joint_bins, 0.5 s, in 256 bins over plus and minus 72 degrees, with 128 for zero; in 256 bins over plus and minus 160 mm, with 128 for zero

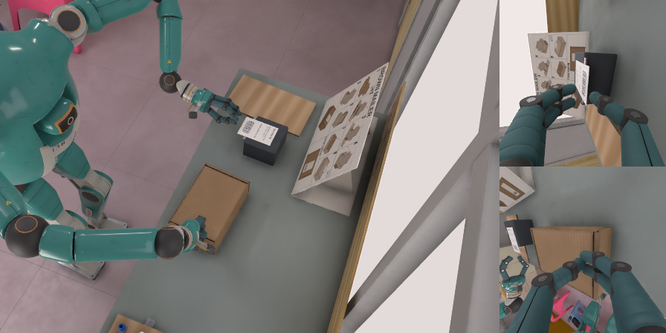R joints 102 53 -86 61 132 -62 112, 641 -128 114, 7 57 -82, -4 -82 -57, 0, tips 0 -4 145, 12 4 147, -12 6 146. L joints 77 82 -93 124 -22 -61 119, 574 290 92, 97 -4 -26, -26 1 -97, 20, tips 0 19 145, 12 -18 146, -12 -18 146. Torso joints 443. Base. Camera 903 -637 1358, -14 52 -84, 93 36 6

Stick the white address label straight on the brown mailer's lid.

128 128 128 128 128 128 128 0 128 128 128 128 128 128 128 128 128 123 119 126 115 111 122 139 39 128 131 130 128 126 129 128 127 129 128 128 128 128
